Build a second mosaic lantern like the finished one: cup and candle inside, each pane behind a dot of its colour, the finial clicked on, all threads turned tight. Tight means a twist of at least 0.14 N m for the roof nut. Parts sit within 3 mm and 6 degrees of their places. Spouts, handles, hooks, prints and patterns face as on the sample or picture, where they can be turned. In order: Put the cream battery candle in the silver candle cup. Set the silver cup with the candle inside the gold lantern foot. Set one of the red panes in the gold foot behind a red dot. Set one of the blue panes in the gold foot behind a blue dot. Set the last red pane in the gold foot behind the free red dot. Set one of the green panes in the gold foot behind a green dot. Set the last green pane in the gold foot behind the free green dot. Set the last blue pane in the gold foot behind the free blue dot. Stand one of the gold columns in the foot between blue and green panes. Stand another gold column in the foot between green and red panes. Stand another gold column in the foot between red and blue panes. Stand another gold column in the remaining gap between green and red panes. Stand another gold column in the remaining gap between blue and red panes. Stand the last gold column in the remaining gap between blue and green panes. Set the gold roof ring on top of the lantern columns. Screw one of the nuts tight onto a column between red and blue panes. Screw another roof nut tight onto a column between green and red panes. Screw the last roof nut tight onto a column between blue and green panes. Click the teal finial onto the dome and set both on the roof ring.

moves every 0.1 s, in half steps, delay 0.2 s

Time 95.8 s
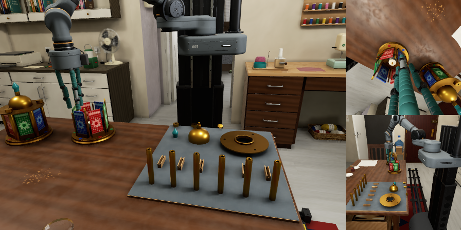C522 R405564452500600500462500408033e444450475

R561448446501532498500
R567468440501536498500
R568482438501536498500
R569494437501536498500
R569502437500538500500
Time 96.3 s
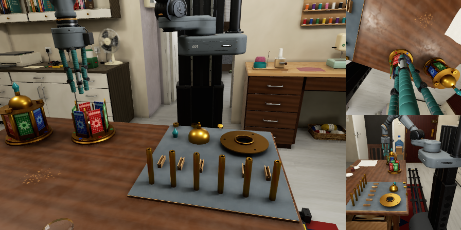C522 R420550438500600499439499421033e458440467

R569510437500538500500
R569514437500538500500
R568518438500538500500
R568520438500538500500
R568524438500536500500
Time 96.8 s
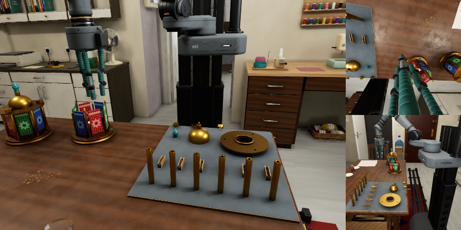C522 R438552421499600500415499447033e470441455

R569528437500536500500
R567530436498538499500
R569532437498538499500
R568534438500538500500
R568536438500538500500
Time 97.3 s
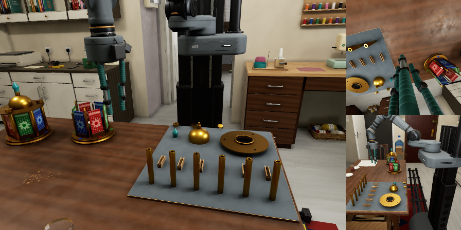C522 R456559404500600500402500479033e481447441

R566536437497536501500
R568538438497536501500
R562534444497534501500
R548528456500526500500
R528518473500516500500
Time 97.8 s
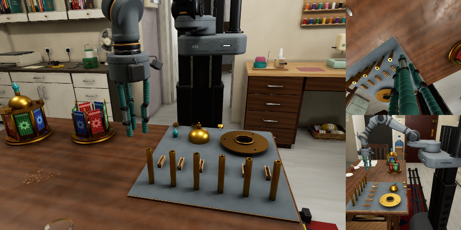C522 R475569387499600500401499514033e493458428

R512508488
hold
hold
R498500499498500499500
R500500500
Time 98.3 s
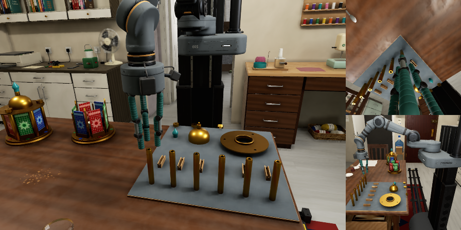C522 R480572382499600500403499524033e496461425

hold
hold
R498520499
R498540499500500500466
R498546499
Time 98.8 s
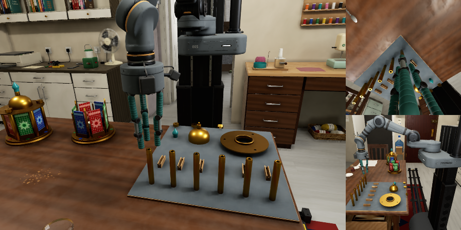C522 R480572382500600499403500524033e495462425

R500536500
R500520500
hold
hold
hold
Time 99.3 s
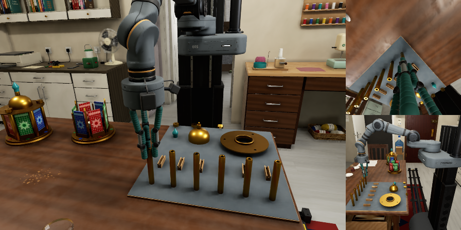C522 R480581382500600500403500524015e495467423

hold
R500476500
R499448502
R497422510
R491408518
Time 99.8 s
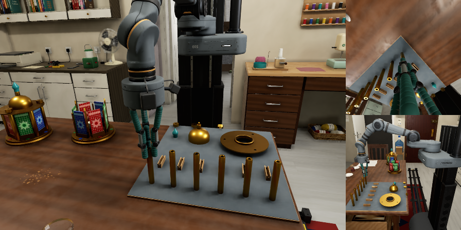C522 R480578382500600499403500524014e495463425

R479408539502502501500
R465416558
R455428573501504498500
R451440580
R447450587503504499500
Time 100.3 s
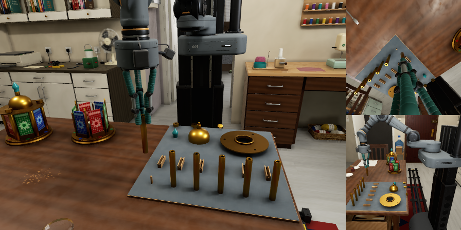C522 R474555391499600499403499525014e493443438

R447456592503504499500
R446464593503504499500
R445470595503504499500
R443474594503504499500
R442478596503504499500
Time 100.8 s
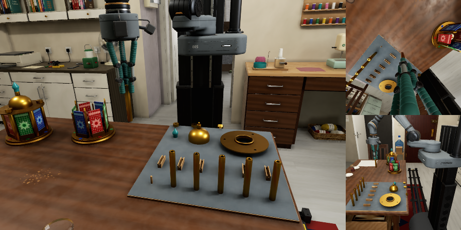C522 R461542415499600499404500528014e486431456

R442482596503504499500
R442486596500504500500
R442490596500504500500
R442494596503504499500
R442500596503504499500
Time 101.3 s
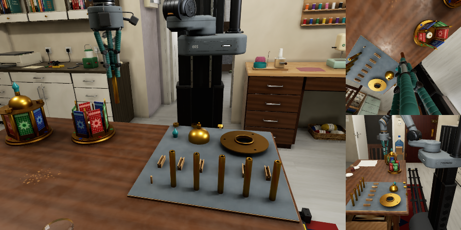C522 R445537441499600499405500532014e479425474

R442506596502504501500
R444510597502504501500
R446514593502504501500
R454518575500504500500
R466520552
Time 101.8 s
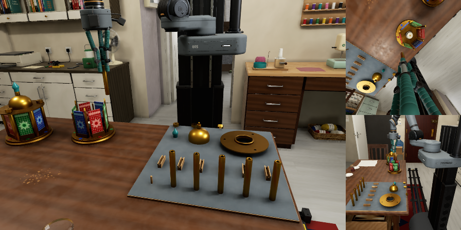C522 R430538467500600500406500535014e469425488

R482512526
hold
hold
hold
R500512500
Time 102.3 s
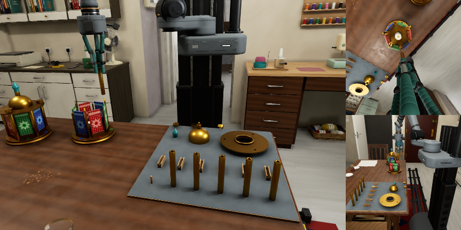C522 R424541477500600500407500537014e464426492

R500526500
R501530498
R501532498
R500540500
R500554500
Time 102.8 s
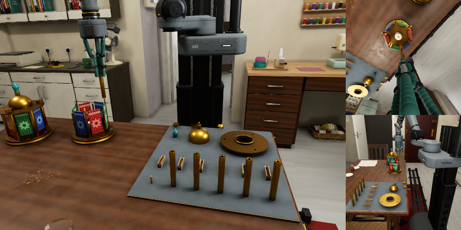C522 R424547477500600500407500537014e460428490

R500578500
R500596500
R500596500
R500584500
R500560500
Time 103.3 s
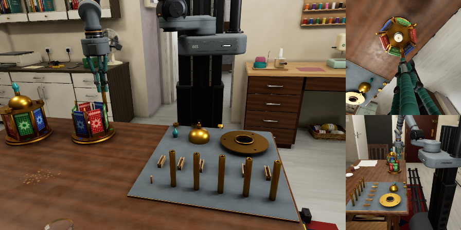C522 R424567477500600500407500537014e447441485

R502536501
R500514500
hold
hold
R500502500500500500512
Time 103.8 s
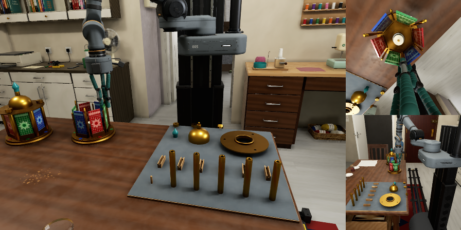C522 R424578477500600500407500537014e442448483

hold
R500500500
hold
hold
hold
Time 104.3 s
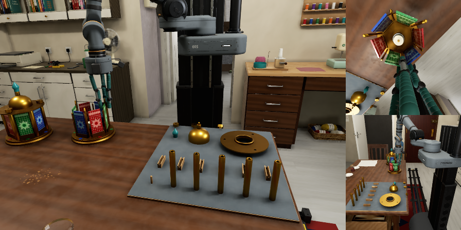C522 R424578477500600500407500537026e442448483

R500476500
R501452498
R507434492500502500500
R515426483
R527428463500504500500
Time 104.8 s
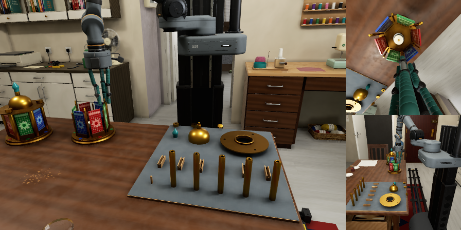C522 R425569476499600500407499537026e447441484

R542438443500506500500
R555452426501508498500
R563464416501508498500
R565478413501508498500
R566488411500510500508
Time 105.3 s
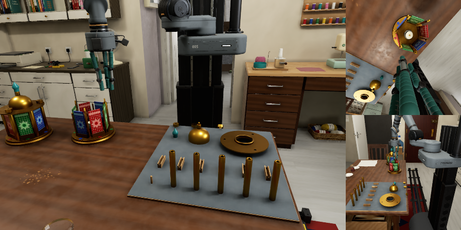C522 R436554460499600500409499542026e465430477

R565496408500510500500
R567500410500508500500
R566506411498508499500
R565510413498510499500
R565512413498510499500
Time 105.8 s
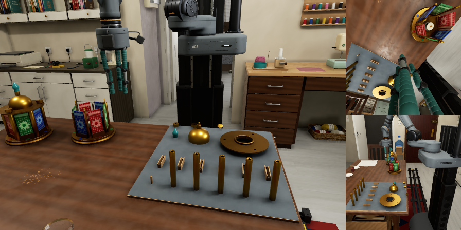C522 R454553436499600500413499550034e479431461

R566514411500508500500
R566518411500508500500
R564520410498508499500
R563522412498508499500
R563526412497510501500
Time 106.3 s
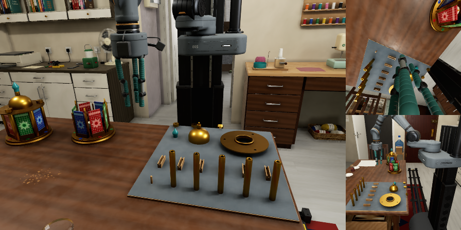C522 R471557412500600500418499557034e491438444

R562530414497510501500
R564532415497508501500
R561536415498508499500
R558538420498508499500
R547538435497506501500
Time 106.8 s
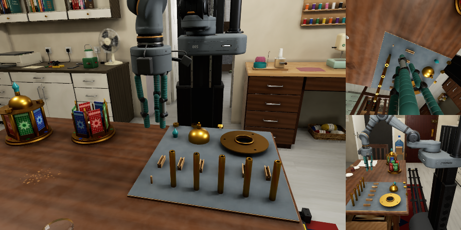C522 R488565388500600500423500564034e502451429

R533532454497504501500
R516518477
R502504492
hold
hold
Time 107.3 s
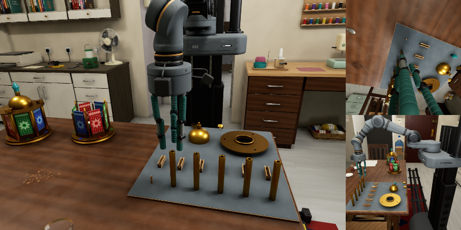C522 R496572378499600500426500567034e507461422

hold
hold
R500520500
R500540500500500500466
R500546500
R498538499
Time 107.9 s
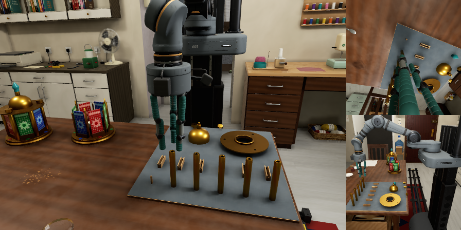C522 R495575378500600500426500567034e507463421

R500522500
hold
hold
hold
R500500500
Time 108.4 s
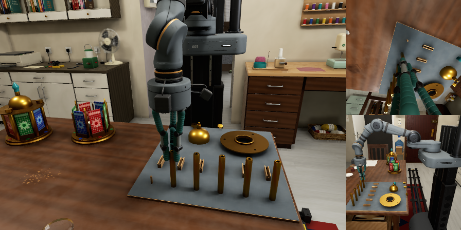C522 R495581378500600499426500567014e507467420

hold
hold
R500478500
R499452502
R493430508
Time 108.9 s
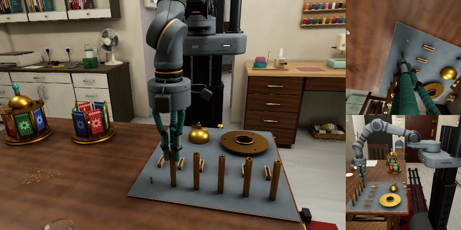C522 R495581378500600500426500567014e507466421

R486418515500498500500
R469416528
R455422543503496499500
R442432553503494499500
R435440561503494499500
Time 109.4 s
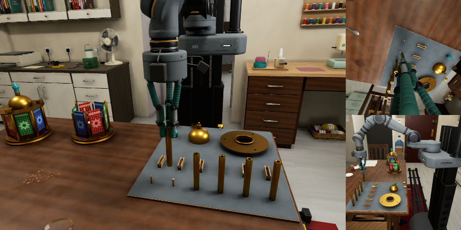C522 R491561382499600498425500566014e504449429

R430450565503494499500
R429456567503492499500
R426462567500492500500
R425468569500494500500
R424474571502494501500
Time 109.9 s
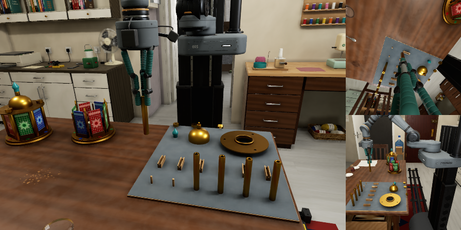C522 R473546399499600499420500560014e494437444

R424476571503492499500
R423480568503492499500
R424484571502492501500
R423486573500492500500
R423488573500492500500e448492550
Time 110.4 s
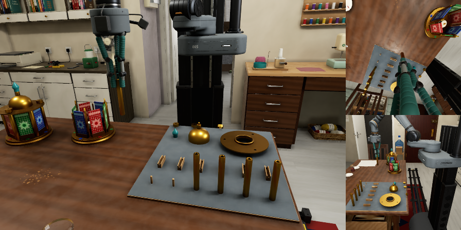C522 R453540418500600500416500555014e483432458

R421492572500494500500
R421494572500494500500
R422496570502492501500
R424500571502492501500
R421502572500492500500
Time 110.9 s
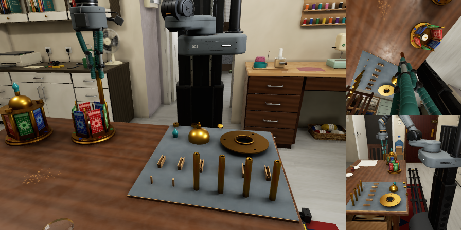C522 R432537438500600499413500549014e469431471

R420504573500492500500
R421506572502494501500
R422508570501494503500
R425512569499492502500
R426514567499492502500
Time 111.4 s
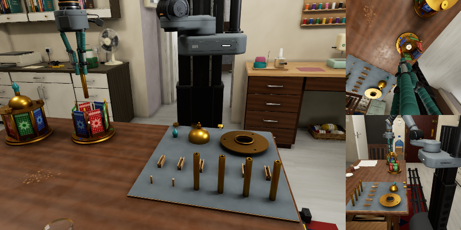C522 R411538458500600501409500542014e455435482

R437512558499494502500
R454510540502496501500
R479504520502498501500
hold
R500498500
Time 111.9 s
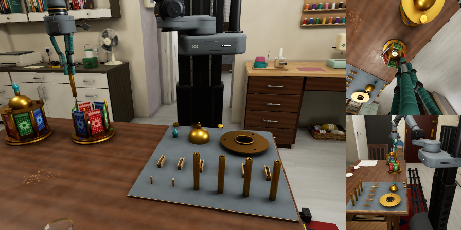C522 R395542473500600500407500537014e445440489

R500500500
R500502500
R500514500
R500524500
R500528500
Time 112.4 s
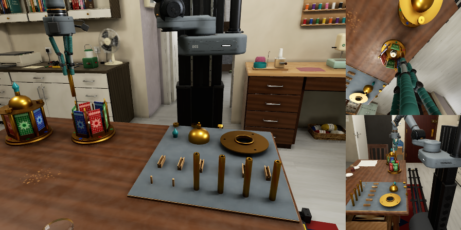C522 R395542473499600501407499537014e445440489

R500532500
R500542500497500501500
R501554498
R500578500
R500598500
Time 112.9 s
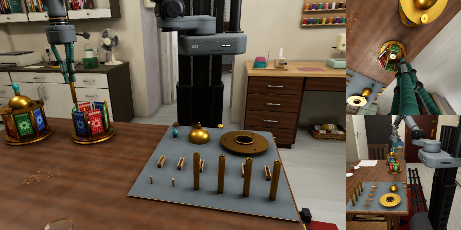C522 R395552473499600500407499537014e441445488

R500598500
R500586500
R500560500
R500536500
R500516500
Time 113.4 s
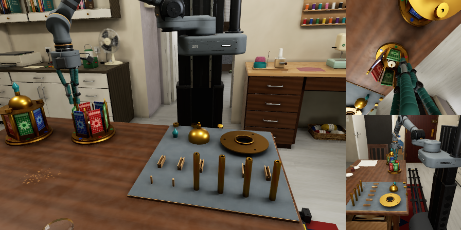C522 R395575473500600500407500537014e434459485

hold
hold
R500502500500500500512
hold
R500500500
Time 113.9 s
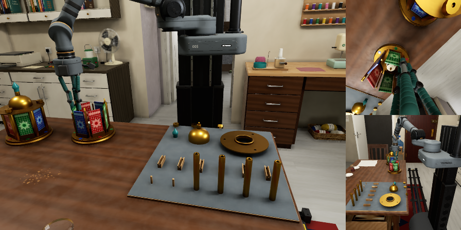C522 R395578473499600499407499537014e433460485

hold
hold
hold
R500478500
R501452498
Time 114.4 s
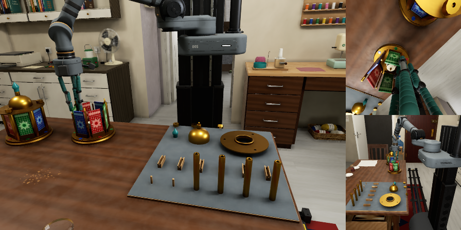C522 R395578473499600499407499537026e433460485

R506434494
R517428487
R533428473501502498500
R551434458
R565444446501504498500
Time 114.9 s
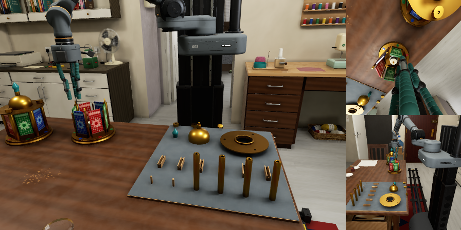C522 R399562470499600499407499538026e441448485

R574456440501504498500
R577470435501504498500
R581478432501506498500
R582486431
R584490432500504500508
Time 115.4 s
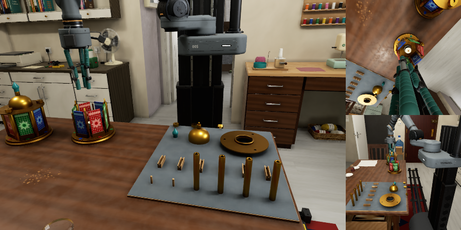C522 R418551454499600500409499542026e457437475

R584496432500504500500
R582498431501506498500
R582502431
R582506431498504499500
R584508432498506499500
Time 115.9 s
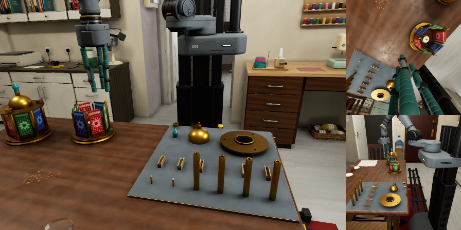C522 R440549434499600500411499545034e472434462

R584510432
R582512431500504500500
R582516431500504500500
R584518432500504500500
R581518432498506499500
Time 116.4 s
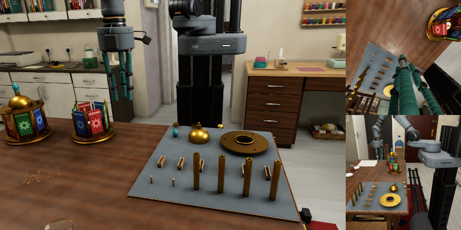C522 R463553415499600500413499549034e486436449

R581520432
R579524431500504500500
R581526432500504500500
R581528432498504499500
R577530435497504501500
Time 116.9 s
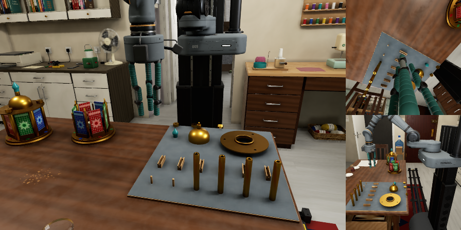C522 R485559396499600500415499553034e500443435

R577534435497504501500
R577538435498504499500
R573540437498504499500
R559536449498504499500
R543528463
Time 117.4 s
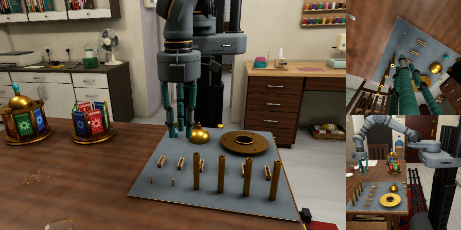C522 R505568379500600500417499557034e514456423

R520514482497502501500
R506504494
hold
hold
hold
